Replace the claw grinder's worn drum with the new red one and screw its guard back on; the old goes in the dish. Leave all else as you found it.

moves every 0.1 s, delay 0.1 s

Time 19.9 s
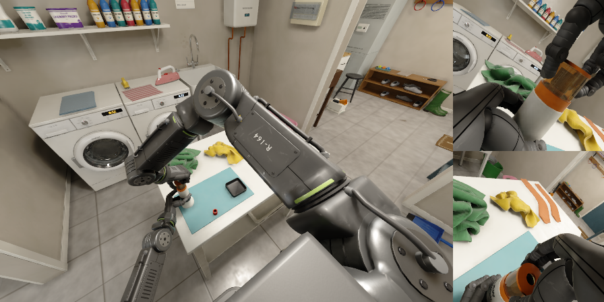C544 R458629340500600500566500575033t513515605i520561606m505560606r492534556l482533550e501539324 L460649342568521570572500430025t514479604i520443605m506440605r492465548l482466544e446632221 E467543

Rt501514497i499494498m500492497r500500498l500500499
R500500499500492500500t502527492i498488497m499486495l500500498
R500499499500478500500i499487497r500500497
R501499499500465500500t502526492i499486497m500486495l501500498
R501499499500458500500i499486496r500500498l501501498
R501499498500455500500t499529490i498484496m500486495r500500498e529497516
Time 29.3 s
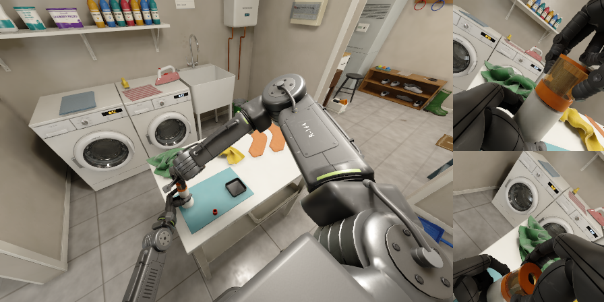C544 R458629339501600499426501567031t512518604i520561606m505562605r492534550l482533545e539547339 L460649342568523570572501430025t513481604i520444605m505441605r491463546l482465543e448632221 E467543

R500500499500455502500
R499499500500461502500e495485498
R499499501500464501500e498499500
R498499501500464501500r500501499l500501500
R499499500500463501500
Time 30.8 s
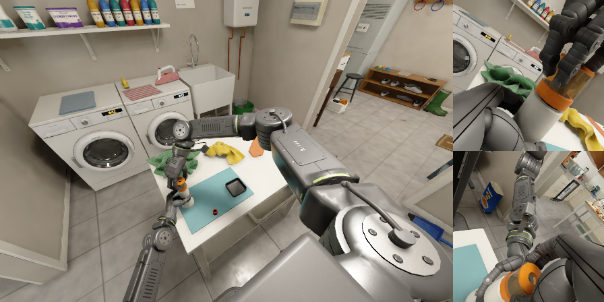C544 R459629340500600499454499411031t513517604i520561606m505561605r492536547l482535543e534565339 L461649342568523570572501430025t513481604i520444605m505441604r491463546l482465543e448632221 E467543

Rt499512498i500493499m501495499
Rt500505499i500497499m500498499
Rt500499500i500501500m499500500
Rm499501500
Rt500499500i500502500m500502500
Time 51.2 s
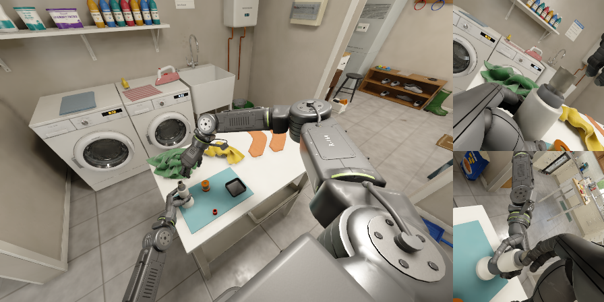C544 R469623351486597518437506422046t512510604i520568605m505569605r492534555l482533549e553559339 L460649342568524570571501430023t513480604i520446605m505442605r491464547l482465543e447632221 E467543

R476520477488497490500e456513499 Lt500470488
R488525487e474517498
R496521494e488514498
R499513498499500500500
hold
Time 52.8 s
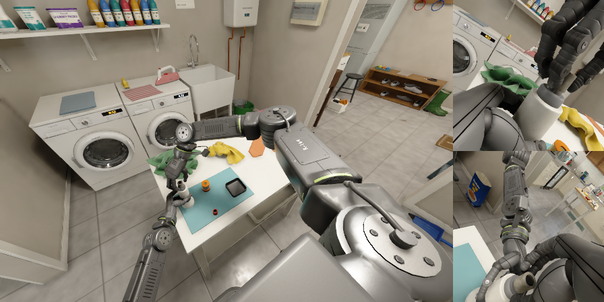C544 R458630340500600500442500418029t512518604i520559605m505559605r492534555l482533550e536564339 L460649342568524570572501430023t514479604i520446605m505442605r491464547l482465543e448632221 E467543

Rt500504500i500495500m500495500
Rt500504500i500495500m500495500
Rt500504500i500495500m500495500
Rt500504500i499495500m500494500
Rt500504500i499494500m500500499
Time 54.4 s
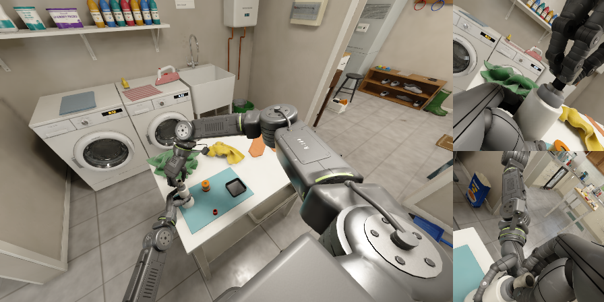C544 R458628340500600500442500418012t513526604i520549605m506551605r492534551l482534545e537563339 L460649342568524570572501430023t513480604i520446605m505442605r491464547l482465543e448632221 E467543

Ri498490496r500501498l500501498
hold
hold
Rt501517494i498491497m499491496r500501499 Lt498473490i498514495m500513494
Rt501514496i498493498m499492497 Lt497478493i499511497m500511496
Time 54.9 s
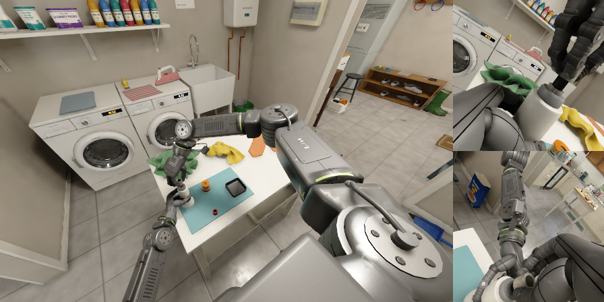C544 R458627340500600500442500418012t513526604i520549605m506550606r492535548l482535543e537563339 L460649342568524570572501430023t513480604i520446605m505442605r491464547l482465543e448632221 E467543

Rt501512496i499494498m499493497 Lt496481495i499509498m500509497
Rt501511497 Lt496484496i499508498m500508497
Rt500510497i499494498m500494497 Lt496486497i499507498m500507498
Rt500509498i499495498 Lt497487497m499506498
Rt500509498m500495498 Lt497488497i499506498m499505498
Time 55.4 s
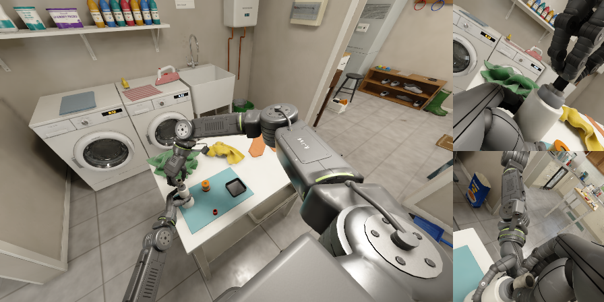C544 R458627340500600500442500418012t513525604i521549606m505550606r492536547l482535543e537563339 L460649342568524570572501430024t512481604i520445605m506442605r491464547l482465543e448632221 E467543

Rt500509498
R502493499i499496499m500496499 Lt497489498
R505482500501499501500 Li500506499
R518477505504497502500t501508498 Li500505499
R537483511508495503500m499495498l500500501e538485501 Lt498489498m500505498
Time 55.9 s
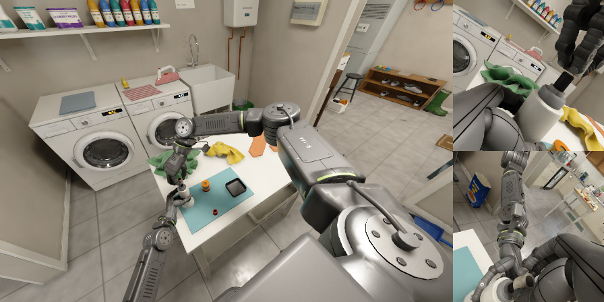C544 R459624340499600501443500418013t512525605i521549606m506551606r492536547l482535543e538562339 L461649342568523570572501430025t512481605i520445605m506442605r491464547l482465543e448632221 E467543

R553490516512493504500r500500501e551487499
R562496519513492505500t501509497m499494497e559490495 L500500499500500501500
R566499520514491505500t501510497i499495498r499500500e561494490 L501500499
R566502520513490505500t501511497l500500499e560498486 L501500499500500501500
R565510520511490506500e554504484 L500500499500500501500
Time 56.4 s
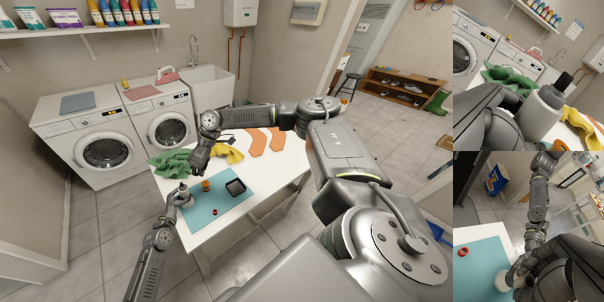C544 R481620348491598517451511413012t513525604i521549605m505550605r491536548l482535544e559557338 L460649342568524570571501430025t512481605i520445605m506442605r491464547l482465543e448632221 E467543

R562521520507489506500r500501499e546509483 L500500499500500501500
R556534518502489507500
R548545516497488508500t500508498i499497499m501496499 Lt499489498
R541554514494489508500
R535558512492489509500r500499501l501500501
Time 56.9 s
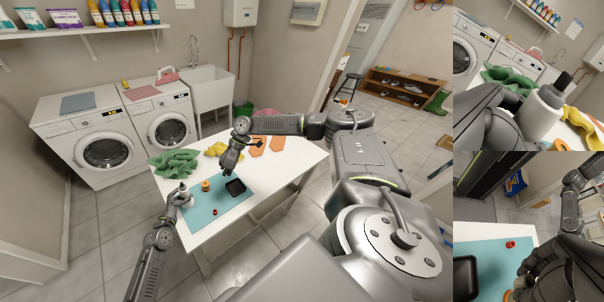C544 R505633357477595520464511407013t512525604i521549605m505551606r491536547l481535543e577562332 L460649343567525569571501430025t513481605i520445605m506442605r491464547l482465543e448632222 E467543

R527555509493491508500i499496499m500495498
R517546505495494505500t501509497m499494497e483524504
R508532502t501511497i499495498r500500499
R502517500i498494498r500501499l500500499
hold
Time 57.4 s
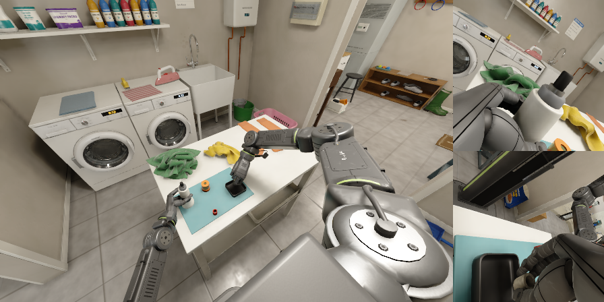C544 R513652360468594509473500404012t512525604i520549605m505550606r491536548l482535544e573572332 L461649342567525569571501430025t513481605i520445605m506442605r491464547l482465543e448632221 E467543

Rt501509498i499496499m500495498
Rt501508498m500496498
R500499499l500500501
Ri499496499r500499501
Rm500496499
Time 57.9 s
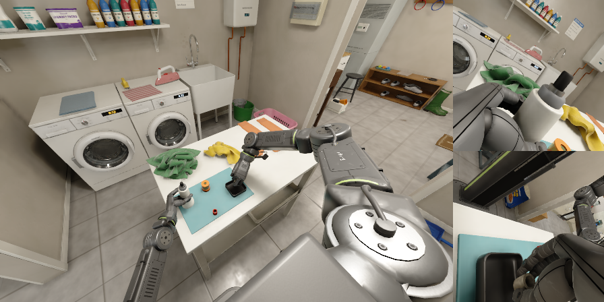C544 R513653360468594509473500404013t512525604i520549605m505550605r491536547l482535543e572573332 L461649342567525569571501430025t513481605i520445605m506442605r491464547l482465543e448632221 E467543

R502497499500506500500
R506495500500517499500
R510494500500528499500 Lt500489498
R513496501500535500500
R513499500500536501500
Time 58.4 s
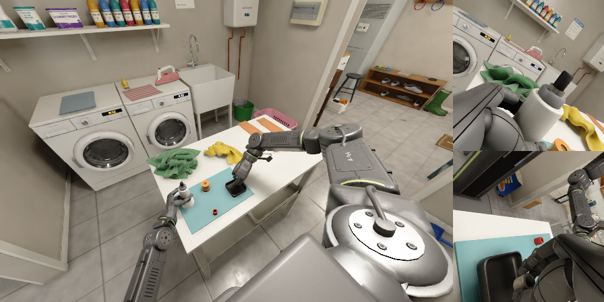C544 R516652361471595515454501411013t512525604i520549606m505551606r492535548l481535544e577572330 L461649342567525569571501430025t513481605i520445605m506442605r491464547l482465543e448632221 E467543

R511502500501533502500
R508503500501525501500e518494489
R505502500
R502500499500506501500
hold
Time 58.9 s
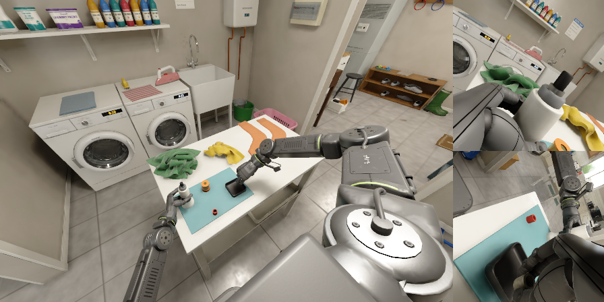C544 R520654362478594526424500435013t512525604i520549606m505551606r492535548l481535544e587570325 L460649343567525569571502430025t513481605i520445605m506442605r491464547l482465543e448632222 E467543

R500499499
hold
R499499498
R493497494
R487495490
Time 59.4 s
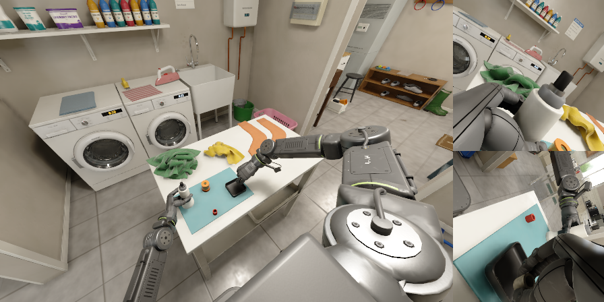C544 R520654362477594526424499435013t512525604i520549606m505551606r492535548l481535544e588569324 L460649342567525569571502430025t514481605i520445605m506442605r491464547l482465543e448632221 E467543

R485497488500500499500
R486501489
R491503492
hold
hold
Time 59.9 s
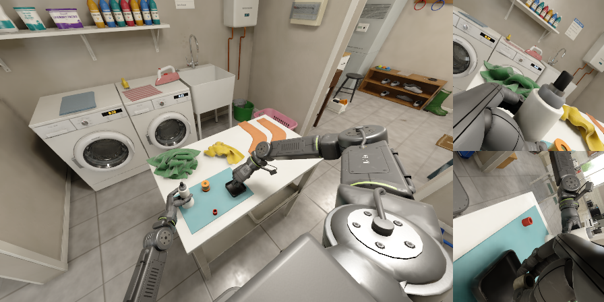C544 R515654358478594525424500435013t512525604i520549606m505551606r492535548l481535544e587570325 L460649342567525569571502430025t514481605i520445605m506442605r491464547l482465543e448632221 E467543

hold
hold
R498507499
R498516499
R498521498
R498520498
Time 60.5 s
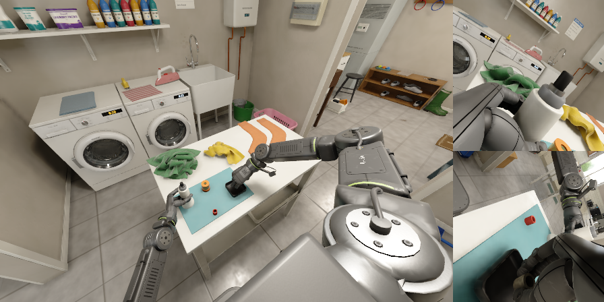C544 R514656358478594525424500435013t512525604i520549606m505551606r492535548l481535544e586571326 L460649342567525569571502430025t514481605i520445605m506442605r491464547l482465543e448632221 E467543

R499515498
R499511499
hold
hold
hold
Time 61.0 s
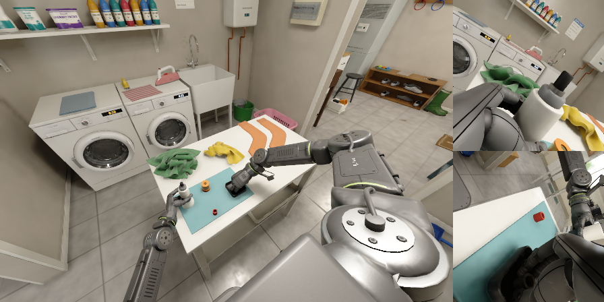C544 R514663358478594525424500435013t512525604i520549606m505551606r492535548l481535544e583575326 L460650342567525569571502430025t514481605i520445605m506442605r491464547l482465543e448632221 E467543

Rt501506499i499497499
R500499499t500502500i500499500m500499500
Rt500499500i500501500m500501500
R500497499t500499500i500502500m500502500
R498488497500499500500t500499500i500502500m500502500e502492501
R495478493500497500500t500498500i500503500m500503500e504487501
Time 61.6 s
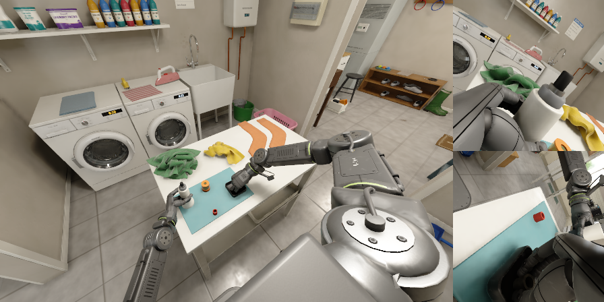C544 R514662358478594525424500435016t512523605i520550606m505552606r492535548l481535544e583574326 L460649342567525569571502430025t514481605i520445605m506442605r491464547l482465543e448632221 E467543

R485475480499492498500t500495500i500507500m500507500r500500501l500500501e502486502
R475477467498486497500t501490500i500513500m500512500l501498502e494489506
R467483456498482496500t501486500i500516500m500515500r500497503l500499502e486492510
R462488452497479496500t500490500m500511499r500497504l501498503
R461493450497478496500t500495500
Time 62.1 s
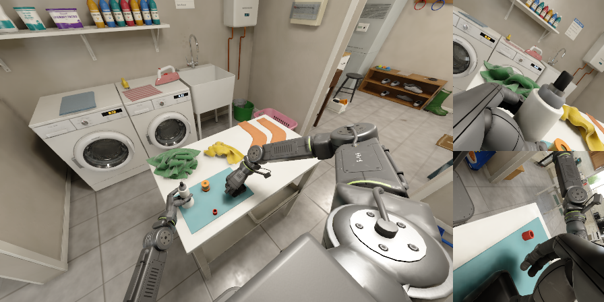C544 R507654349478595521433501426038t513513605i520563606m505564606r492535550l482533545e583569328 L460649342567525569571502430025t514481605i520445605m506442605r491464547l482465543e448632221 E467543

R462496450497479497500l501499502
R468498458498482498500r500500501
R476500467498486499500r500500501l500500502e475503510
R486500480
R493500490499496500500r500501501
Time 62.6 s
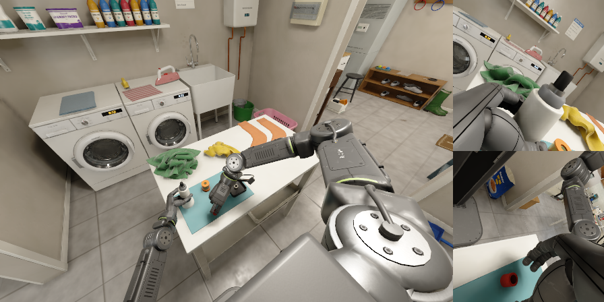C544 R493653330477597512456501410049t512508605i520569606m505570605r492532553l482532548e571570333 L461649343567525569571502430025t514481605i520445605m506442605r491464547l482465543e449632221 E467543

hold
R499499498r500501501l500501501
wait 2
R500499499r500500501
R500501499t500502500i500498500m500497500
R498511501t500504500i500496500m500495500
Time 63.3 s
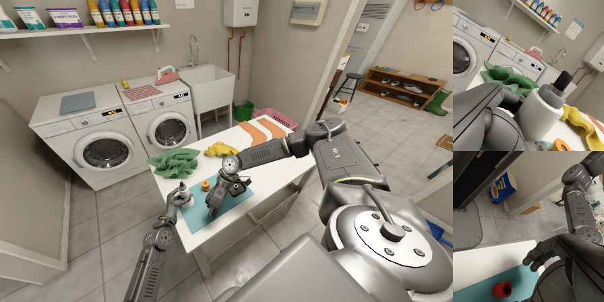C544 R491653328477597510460500408049t512508605i520569606m505570605r492533555l482533550e569570334 L461649342567525569571502430025t514481605i520445605m506442605r491464547l482465543e449632221 E467543

R497521503i500495500m500495500
R497527503t500504500i500495500m500495500
R498526501t500504500i500494500m500495500
R499517499t500504500i500494500m500495500
R500508498t500504500i500494500m500495500
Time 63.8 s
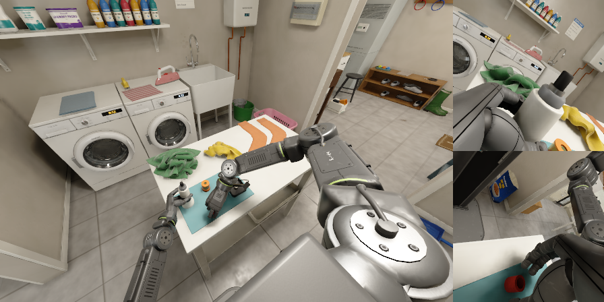C544 R490660329477597510460499409037t513513605i520563606m505563605r492533556l482533550e566575334 L461649342567525569571502430025t514481605i520445605m506442605r491464547l482465543e449632221 E467543

Rt500505500i500493500m500495500
Rt500505500i500493500m500495500
Rt500506500i500493500m500495500
Rt500506500i500493500m500495500
Rt500506500i500493500m500495500
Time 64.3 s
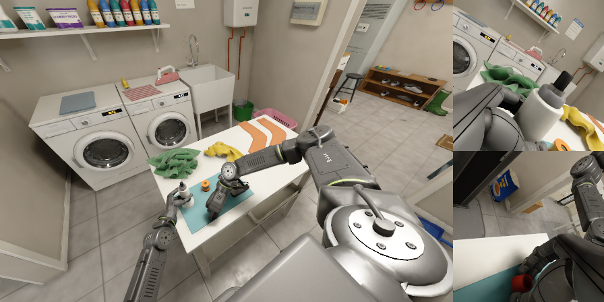C544 R490663329477597510460500409023t513519605i520553606m505556605r492533556l482533550e566577334 L461649342567525569571502430025t514481605i520445605m506442605r491464547l482465543e449632221 E467543

Rt500506499i500493499m500495500
Rt500501499i500498499m500495500
Rt500507498i499496498m500498499
Rt501512497i498495498m500497498r500501498l500500498
Rt501515496i498494498m500497497r500500497l501500498
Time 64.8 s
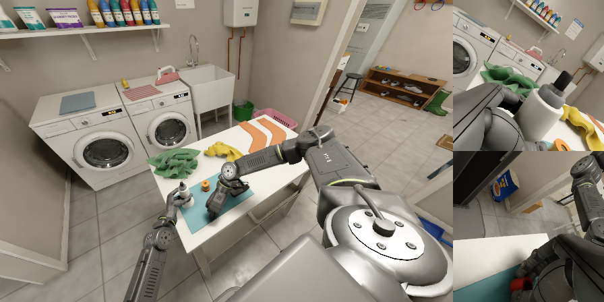C544 R490663329477597510460500409014t512522605i520547606m505550606r492533556l482533550e566576334 L461649342567525569571502430025t514481605i520445605m506442605r491464547l482465543e449632221 E467543

Rt502513497m500495498
Rm500495498r500500498l501500498
Rt502511497i499493498r500500498
Rm500494497r500500498l500500498
R499493499
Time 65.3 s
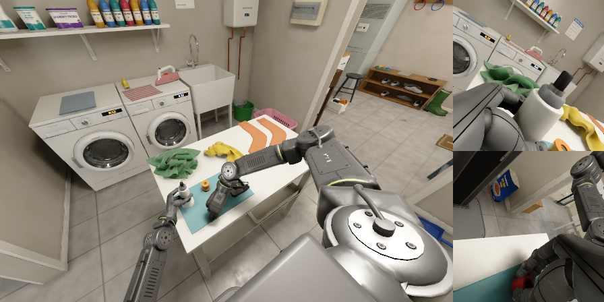C544 R490663329477597510460500409012t512525605i520547606m505551605r492534552l483533547e566576334 L461649342567525569571502430025t514481605i520445605m506442605r491464547l482465543e449632221 E467543

R499480499t502512497r500500498l500500498
R497465500e505480503
R494452501499501499500
R491443502499502499500r500501498l500501498
R489438503498502499500t502514496
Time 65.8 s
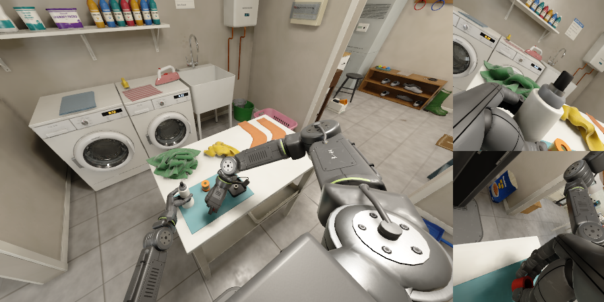C544 R489653329477597510459500409012t513525605i520547606m506551605r492533550l482533545e567571335 L461649342567525569571502430025t514481605i520445605m506442605r491464547l482465543e448632221 E467543

R485435504498502500500e503474502
R482434505498502499500r500501499l500501499e496472504
R473440508498503499500
R462449512498503499500
R451464516498503499500
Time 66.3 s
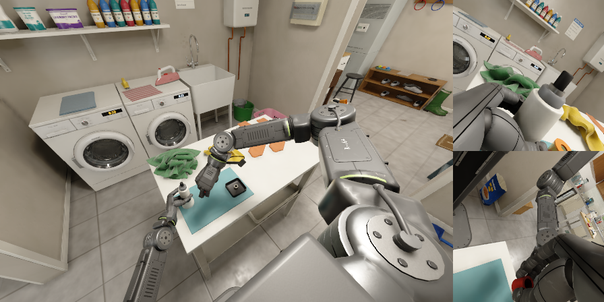C544 R483627332479597508456498410011t513525605i520547606m506551605r492535548l482535543e568560336 L461649342567525569571502430025t514481605i520445605m506442605r491464547l482465543e448632221 E467543

R443480519498502499500r499501499
R446496517498502500500e447502508 Lt500489498i498505499m500504499
R460509512
R476513506
hold
